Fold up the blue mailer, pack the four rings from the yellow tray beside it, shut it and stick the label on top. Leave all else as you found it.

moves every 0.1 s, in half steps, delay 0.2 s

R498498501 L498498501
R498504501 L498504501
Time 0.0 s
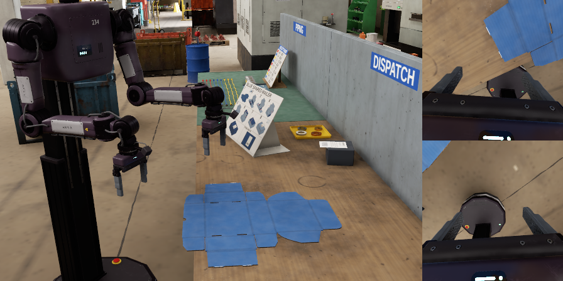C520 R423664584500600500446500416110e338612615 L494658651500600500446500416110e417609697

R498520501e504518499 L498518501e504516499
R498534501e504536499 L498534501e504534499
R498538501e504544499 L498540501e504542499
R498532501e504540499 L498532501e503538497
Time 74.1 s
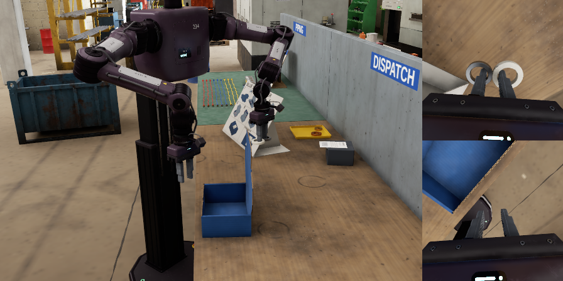C520 R469658583500600500433500426031e402557578 L544660680500600500429500430021e572562742

hold
hold
L501498502
hold
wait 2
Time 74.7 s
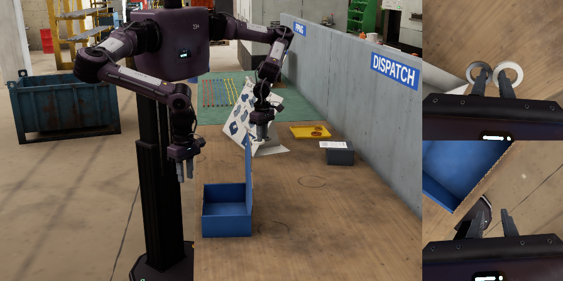C520 R469658583500600500433500426031e402557578 L545660680500600500429500430021e572562742

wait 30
B500499500
B500497500
B499495500
B499494500
L496498501 B499493500
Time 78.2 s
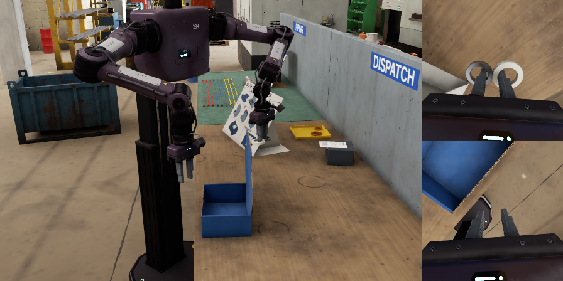C520 R468658583500600500433500426031e401557577 L544660680500600500429500430021e571561742

B499492500
B499491500
B500490500
B499490500
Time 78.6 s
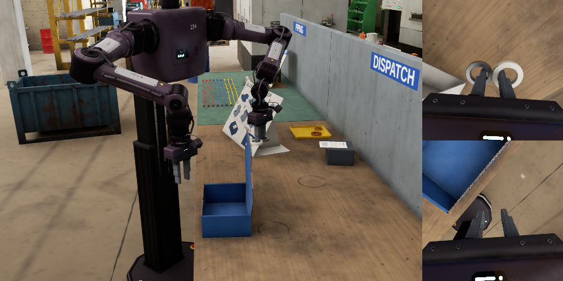C520 R466658581500600500433500426031e399557576 L542660678500600500429500430021e569562740

B499490500
B499490500
B499491500
B499492500
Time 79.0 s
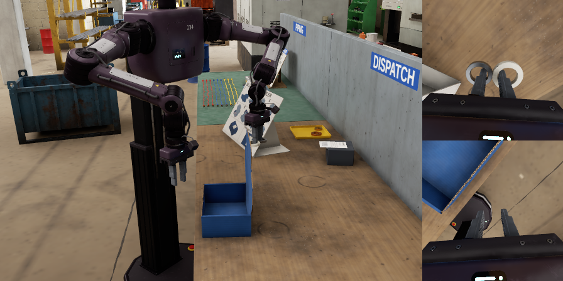C520 R462658577500600500433500426031e395557572 L538660675500600500429500430021e565562736

B499492500
B499493500
B500494500
B500496500
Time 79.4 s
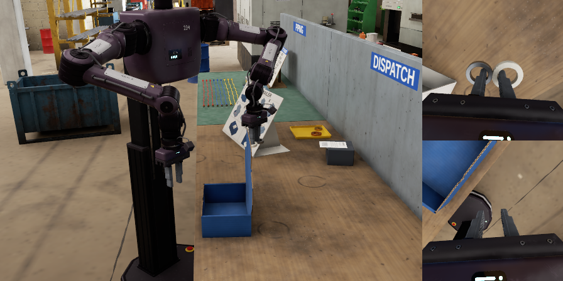C520 R460658575500600500433500426031e393557570 L536660672500600500429500430021e563562735

hold
hold
B500499500
B500497500
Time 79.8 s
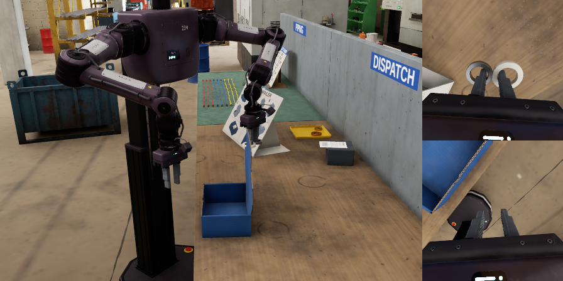C520 R458658574500600500433500426031e392557569 L534660671500600500429500430021e562562733

B500496500
B499495500
B499493500
B499492500
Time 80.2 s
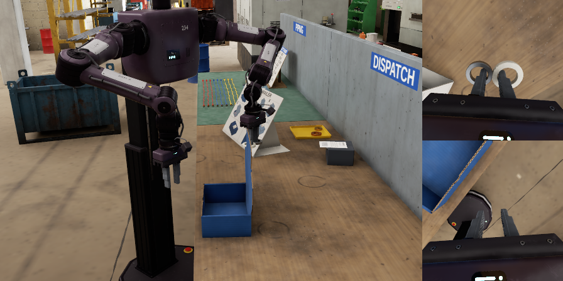C520 R458658573500600500433500426031e391557568 L534660671500600500429500430021e561562733

B499491500
B499491500
B499490501
B499490501
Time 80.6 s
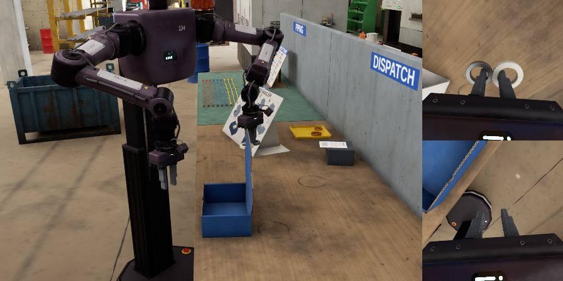C520 R455658571500600500433500426031e388557566 L531660668500600500429500430021e558562730

B499490500
B499491499
B499491500
B499492500
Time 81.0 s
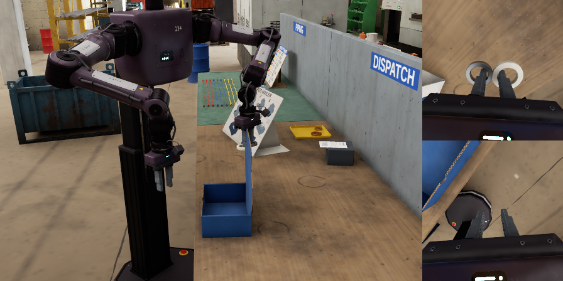C520 R452658568500600500433500425031e385557563 L528660665500600500429500430021e555562728

B499493500
B500494500
B500495500
hold
